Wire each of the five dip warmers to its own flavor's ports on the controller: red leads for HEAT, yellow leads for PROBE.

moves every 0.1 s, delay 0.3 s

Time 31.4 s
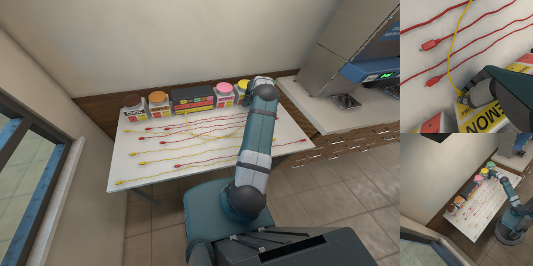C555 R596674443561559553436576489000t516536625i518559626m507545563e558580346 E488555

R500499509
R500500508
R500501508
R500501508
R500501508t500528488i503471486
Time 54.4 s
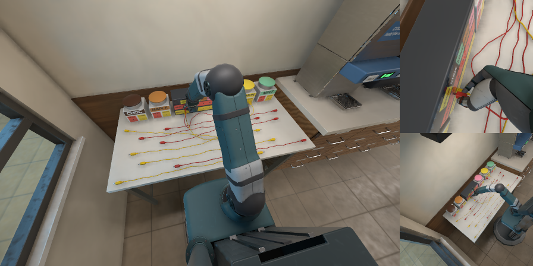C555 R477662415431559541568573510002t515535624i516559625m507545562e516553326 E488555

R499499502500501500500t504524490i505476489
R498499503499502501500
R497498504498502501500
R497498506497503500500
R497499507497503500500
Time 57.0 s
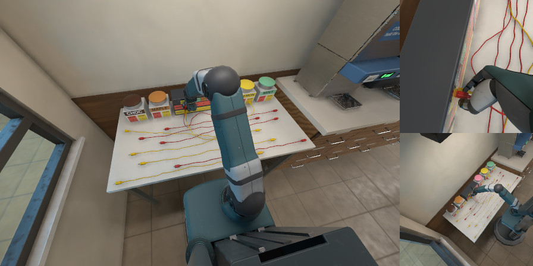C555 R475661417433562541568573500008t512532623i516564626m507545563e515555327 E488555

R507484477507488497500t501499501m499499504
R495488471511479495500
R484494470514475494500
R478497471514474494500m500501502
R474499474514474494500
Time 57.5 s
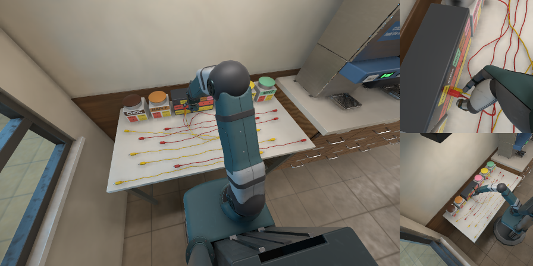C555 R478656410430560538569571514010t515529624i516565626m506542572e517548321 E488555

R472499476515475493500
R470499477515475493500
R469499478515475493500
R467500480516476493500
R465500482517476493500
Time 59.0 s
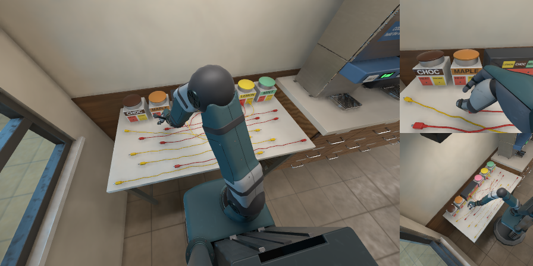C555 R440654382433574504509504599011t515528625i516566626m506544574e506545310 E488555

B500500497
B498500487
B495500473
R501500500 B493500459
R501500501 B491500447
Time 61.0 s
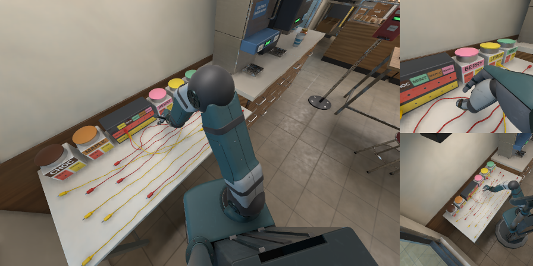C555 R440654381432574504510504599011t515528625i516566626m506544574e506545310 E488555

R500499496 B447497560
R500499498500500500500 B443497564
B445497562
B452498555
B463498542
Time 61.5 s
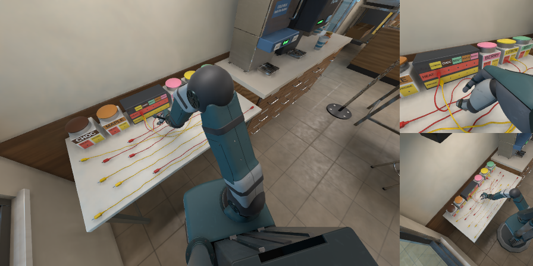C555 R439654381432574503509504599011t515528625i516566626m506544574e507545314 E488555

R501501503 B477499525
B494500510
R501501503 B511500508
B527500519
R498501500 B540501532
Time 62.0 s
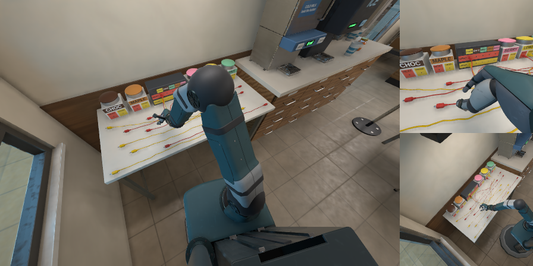C554 R439654382432574504509504599011t515528625i516566626m506544574e506545311 E488555

B550502543
B557502547
B559502547
B556502546
B549502541
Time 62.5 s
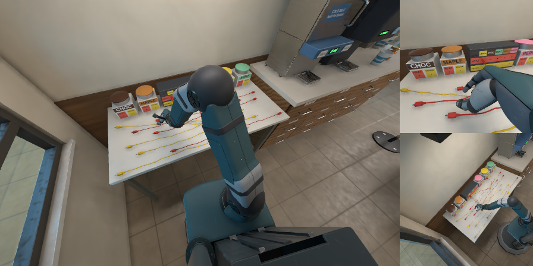C555 R439654381432574503509504599011t515528625i516566626m506544574e508545307 E488555

B537501531
B523501518
R502499499
hold
hold
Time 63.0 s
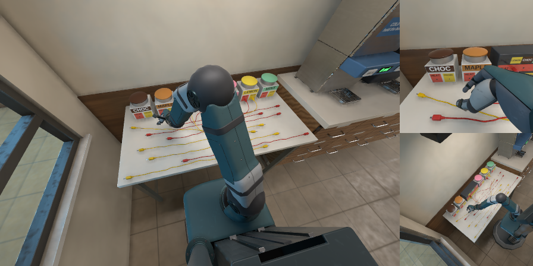C555 R439654381433574503509504599011t515528625i516566626m506544574e507545308 E488555

hold
hold
hold
R489501503500499500500
R476504506500497500500
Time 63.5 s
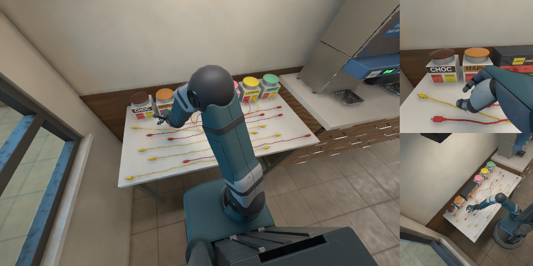C555 R440654381433574503509504599011t515528625i516566626m506544574e506545310 E488555

R465507509500496500500
R460509510500495500500
R459514510500495500500
R460519509501496500500
R463524509501496501500
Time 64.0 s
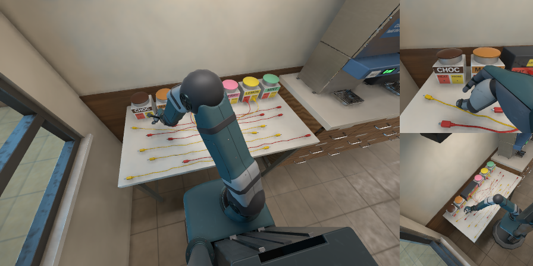C555 R428656384432574500505504600011t515528625i516566626m506544574e502549312 E488555

R466526508500497501500
R471524507500498500500
R477519506500498500500
R488510504
R496503502
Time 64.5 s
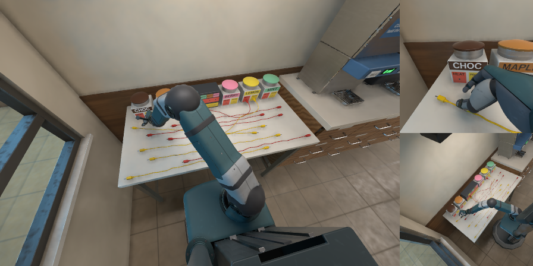C555 R408668389433574495498504600011t515528625i516566626m506544574e489563319 E488555

hold
hold
hold
hold
hold
R489502499501498500500
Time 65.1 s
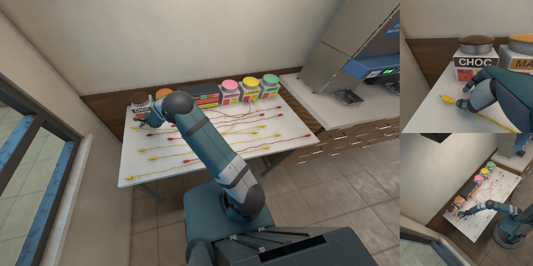C555 R403672390433574494496504600011t515528625i516566626m506544574e485570322 E488555

R478505497502496499500
R472510496502495498500
R472514497501495498500
R482516498501497499500
R493516499
R499509499
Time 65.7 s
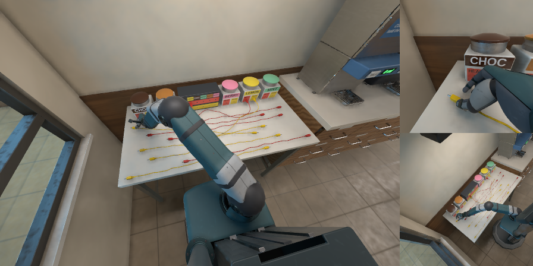C555 R394675389435575492490502600011t515528625i516566626m506544574e482574322 E488555

R500502500
R500502500i499500500
hold
Rt500506500i500494500
hold
Rt500506500i501494500
Rt500506500i501493500
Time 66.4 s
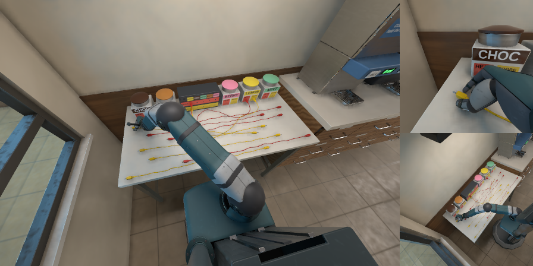C555 R391679388435575491488501599011t515529625i515565626m506544574e478580323 E488555

Rt500505498i501494498
Rt501514495i502485494m500500498
Rt502523490i504477489m500500497
Rt502526489i504476489
Rt502526489i505476489m500500497
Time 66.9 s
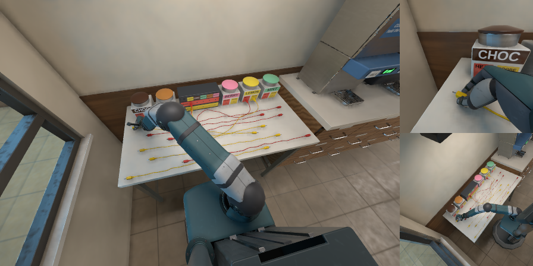C555 R391679389435575491488501599003t516534625i516560627m506544574e478580323 E488555

Rm500500497
Rm500500497
Rm500500497
hold
Rm500500497
R501499500
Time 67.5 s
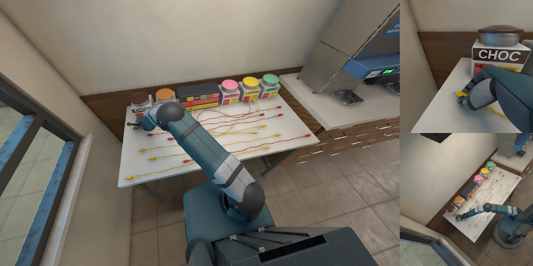C555 R391680388435575491488501599001t516535624i516558625m506544569e478580323 E488555

R501488500499501500500m500500497
R504474500498502501500t502522491i504479491m500500497
R516464498496505502500t501514495i503486495
R530465495493508502500t500511496i502489496m500501498
R543473495491511503500t501513496i502488496
R551483496489514503500t502516495i502485495
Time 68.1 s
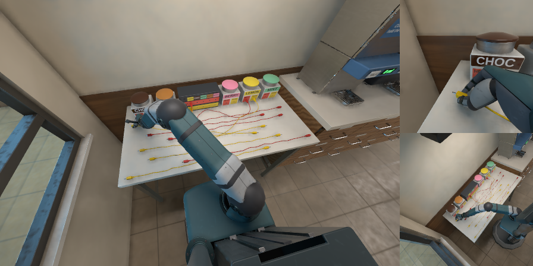C555 R392672388434574491491503599001t516535624i516558625m507544564e480576322 E488555

R555490499489516504500t502518494i502482493
R557494503489517504500t502520492i503479491
R557497506489517504500t503522491i504477490
R557499508490518504500t503525490i505475489
R557500509490518504500
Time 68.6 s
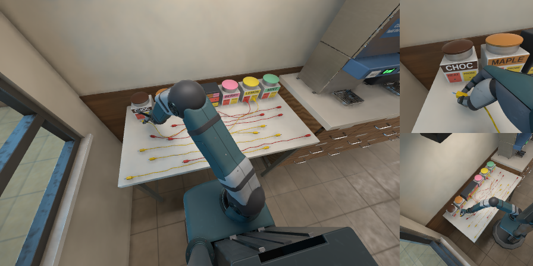C555 R417661387427568495513521597001t515536624i516559626m507545562e493558317 E488555

R557500511490519504500
R557501512490520505500
R557502512491520505500
R557502512491521505500
R557503513492521505500
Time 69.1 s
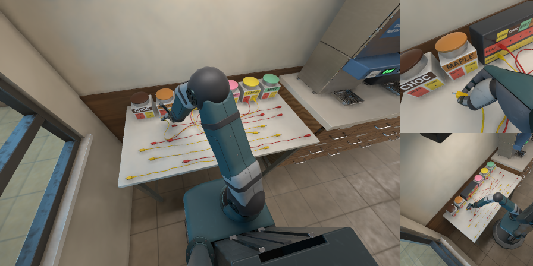C555 R446660392422562509542540582001t515536624i516559625m507545562e505549316 E488555

R556504514492521505500
R556506514492522506500
R556509515493522506500
R554513516493522506500t503525489i505474488
R549517521493521506500
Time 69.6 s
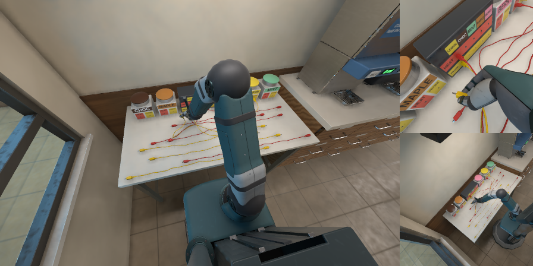C555 R475661399423557530563556554001t515536624i516559625m507545562e516546317 E488555

R542520526494519505500
R526521529495514504500
R510517528497508502500
R502510520499503501500
R501504510
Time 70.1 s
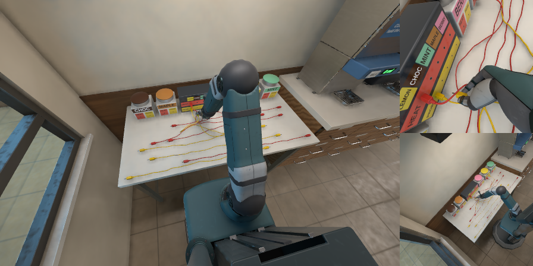C555 R499670410433554550570568521001t515536624i516559626m507545562e524550325 E488555

R502501503t502518493i503480492
Rt501511497i502487496
hold
hold
Rt501513496
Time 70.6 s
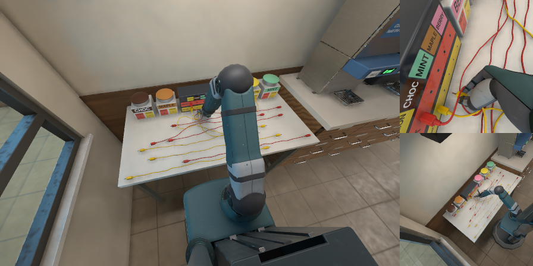C555 R500673417434554552570570517001t515536624i516559625m507545562e524556331 E488555

hold
hold
hold
hold
R499501506
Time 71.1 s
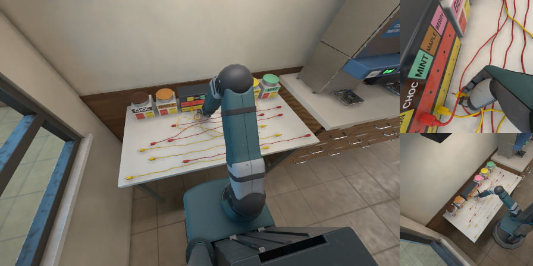C555 R500674417434554553570570517002t514535625i516558626m507545562e524556331 E488555

R497502511
R497502512
R498501510
R499500509
R499500507
R499500506
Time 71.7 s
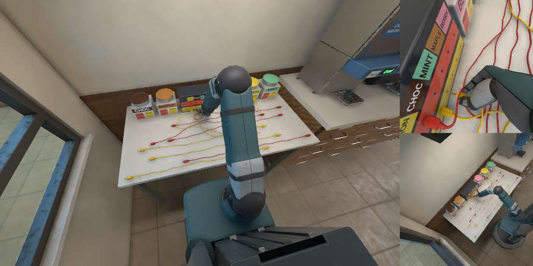C555 R499674421434554552570570517002t514535625i516558626m507545562e524558333 E488555

R499500504t503515495i502486495
Rt503517494i503483493
Rt503520493i503481492
Rt504522492i504478491
Rt504525490i505476489
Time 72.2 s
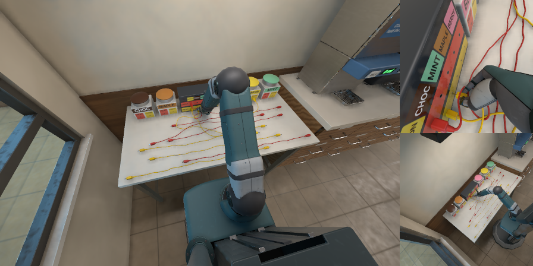C555 R499674424434554552570570517002t513535624i516558626m507545562e523559334 E488555

R500500502499500500500t504527489i505474488
R499499504497500500500
R498498507496501500500
R498498507496502500500
R497499508497502501500
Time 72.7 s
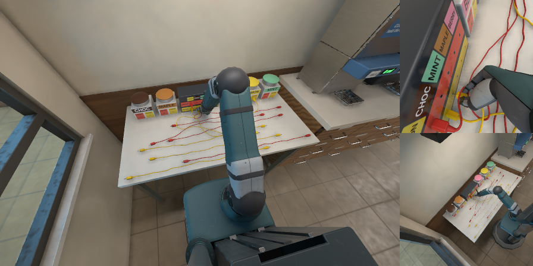C555 R499674424434554552570570516001t514535624i516558626m507545562e523559334 E488555

R497500507497503501500
R497498508497503501500
R497498509497502501500
R496498509498502501500
R496499509
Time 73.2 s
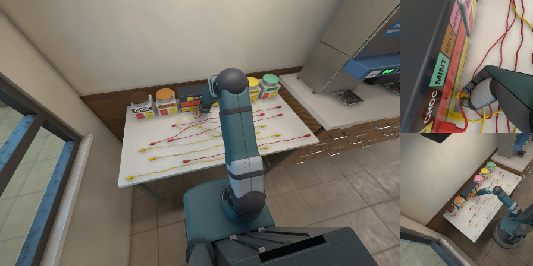C555 R498674426435557550570571509001t511536624i516558626m507545562e523560336 E488555

R496500510
R496501509
R495501509
hold
hold
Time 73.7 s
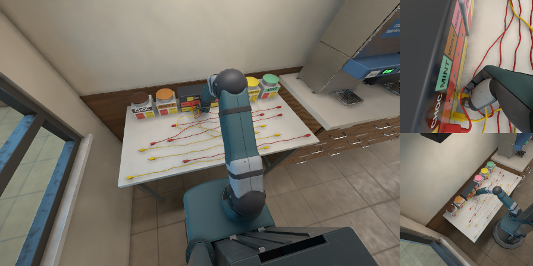C555 R498674428437559550570572504000t508537623i516558626m507545562e523561337 E488555

hold
R497501503t509523491i504477489m500500501
R498501501t508511496i502488495m500499505
R498500500t507497500i499502499m500499509
R498500500t506492501i498507500m500499507
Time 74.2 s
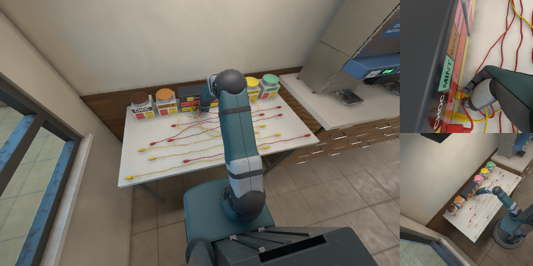C555 R498674429436559550569572504000t508536623i516558626m507545562e522562337 E488555

Rt506492501i498507500
R499500500t506492501i499507500m500500502
Rt505492501i499507501m500500502
Rt504492501i499508501m500500502
Rm500500502
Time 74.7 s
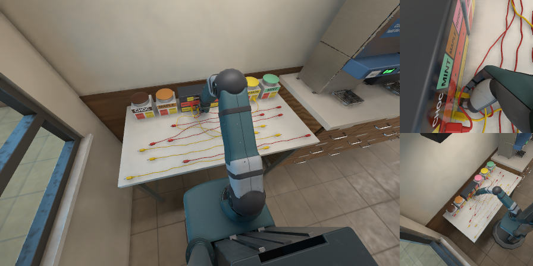C555 R497674428436558550569572504005t513532624i516561625m507544571e523561336 E488555

Rt503493501i499508501
R504497498500500499500i498508501m500500502
R514488490501498498500t501494501
R526479482502494495500t500502500i500499500m499500500
R535474476504487491500t499508498i501493498m500500497
R540474474506480486500t500515496i502486496
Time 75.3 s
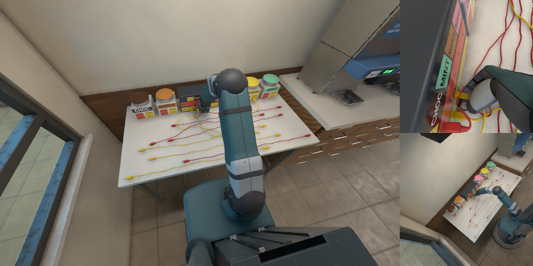C555 R499673427436559550570571505009t517529624i515564625m507544574e523561335 E488555

R541478475506476483500i502489497m500500497
R540482477505476482500t499492502i498510503m500500502
R541486479505476481500
R541490480505477480500t499489503i498511503
R542493481504477479500
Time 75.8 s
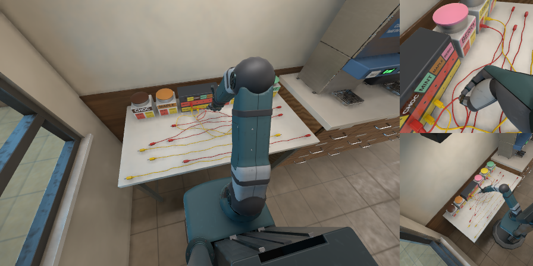C555 R517661414437569536578553535000t516540621i517553622m506544571e532547323 E488555

R543495481503477479500
R543497481503478478500
R543498481502478478500
R543499482501479477500
R543499482500479477500
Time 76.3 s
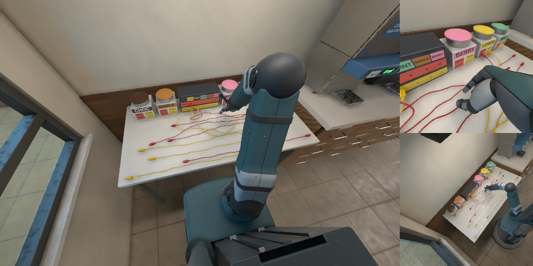C555 R540657402455588518568520570011t515528624i515565625m507544574e540540313 E488555

R542500481499480476500
R542501481498480476500
R541502481497480476500
R540505481496481476500
R540506481496481475500
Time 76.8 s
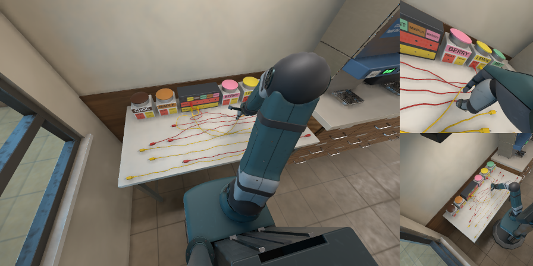C555 R563657392491599508539496592011t515528624i515565625m507544574e546538307 E488555

R539510480495482475500
R536516481494482476500
R529523484494484478500
R518529490496486483500
R509529495497490489500
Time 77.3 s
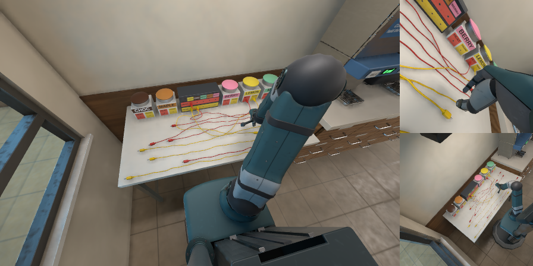C555 R585660382533594505502494600011t515528624i515565625m507544574e551538305 E488555

R503517498498495495500
R501505499
hold
hold
hold
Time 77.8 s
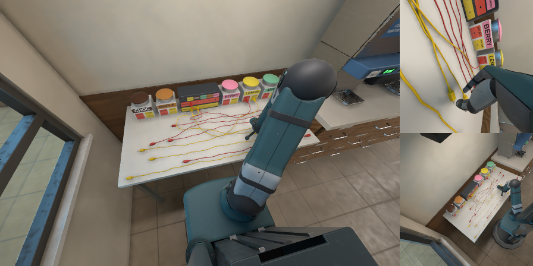C555 R593672378552585507483502599011t515528624i515565625m507544574e557544313 E488555

R500500500
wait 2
R499509499502500500500
R498518499503501500500
R499520499
R500516500
R500509500501500500500
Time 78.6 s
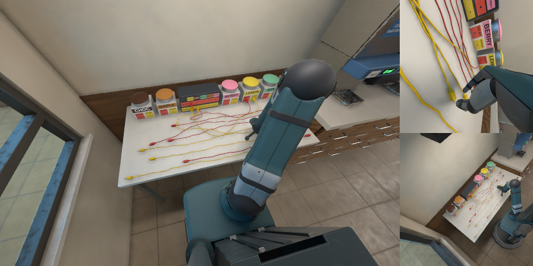C555 R593673378552585508484501599011t515528624i515565625m507544574e558545315 E488555

R499503500
hold
Rt502500500
Rt502505500i501495500
hold
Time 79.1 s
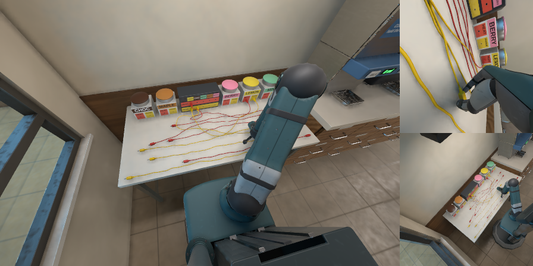C555 R592679378552585510485498599011t514528624i515565625m507544574e561550320 E488555

Ri501495500
Rt501505500i501494500
Ri501494500
Rt501504500i501493499
Rt501504499i501492498
Rt502514495i503484494m500500498
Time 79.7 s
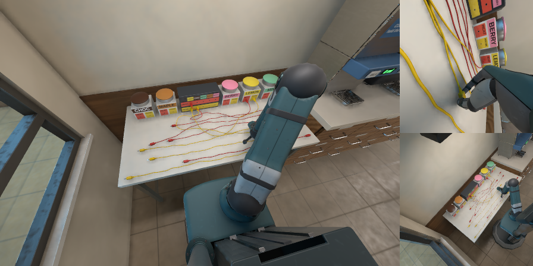C555 R592679378552585510484498599005t514533624i515562626m507544574e561550320 E488555

Rt503523490i505476489m500500497
Rt503525489i505474488m500500497
Rt503525489i505474488m500500497
Rt503525490m500500497
Rm500500497
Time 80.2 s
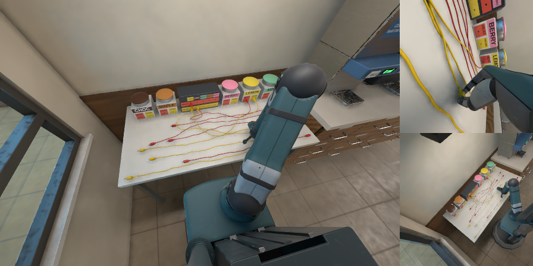C555 R592679378552585510484498599001t515535624i516558626m507544572e561550320 E488555

Rm500500497
hold
Rt505525490m500500497
R500499499
R499487499
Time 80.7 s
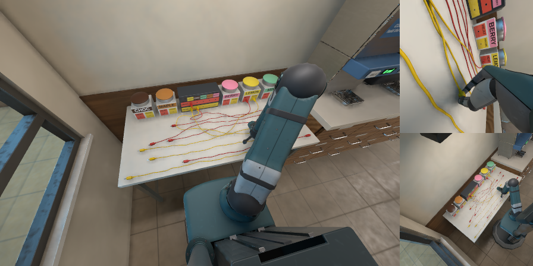C555 R592679378552585510484498599001t514535624i516558626m507544568e561550320 E488555

R496473500499499500500t504522491i504477490m500500497
R481467500499495500500t503515495i502485494
R465469500499491500500t503511497i502488496m500501498
R452477501499488500500t503513496i502487495
R446485502499487500500t503516494i503484494
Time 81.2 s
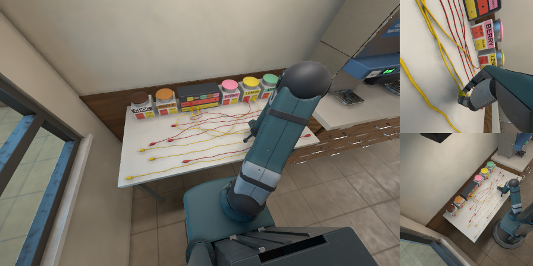C555 R591674378552585510484499599001t514535624i516558626m507544565e558546316 E488555

R444491502499485499500t503519493i503482493
R443494502499484499500t503521492i503479492
R441496502498484499500t504523491i503477490
R440497503498483499500t505526489i504475488
R440498502498483499500
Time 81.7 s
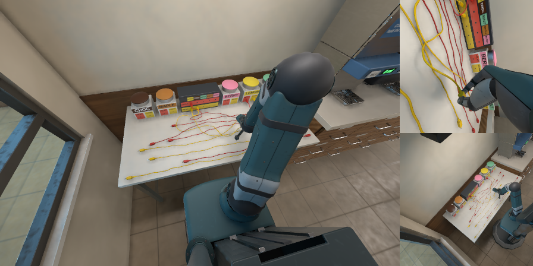C555 R568663379550584519463501593002t515535624i517558626m507545563e545537305 E488555

R439498502498483499500
R439499502498483499500i505476489
R439500502498482498500
R439500502498482498500
R439500501498483498500
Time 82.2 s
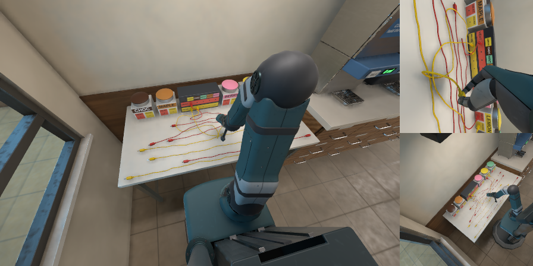C555 R538661380545584531437505577001t514535624i516557625m507545563e536535302 E488555

R439500501499483498500
R439500501499484498500
R439500501499484498500
R439500501499485498500
R439501501499485498500
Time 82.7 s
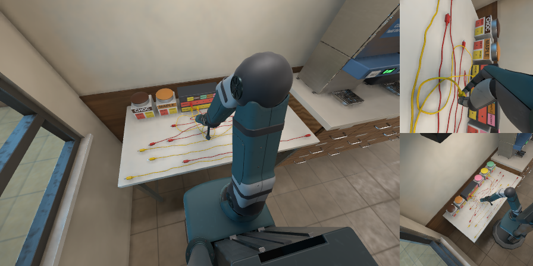C555 R507660382538583542416511554001t514535624i516557625m507545563e527536303 E488555

R439501501499485497500
R440502501499486497500
R440502500499487497500
R439502500499487497500
R440502500500488497500
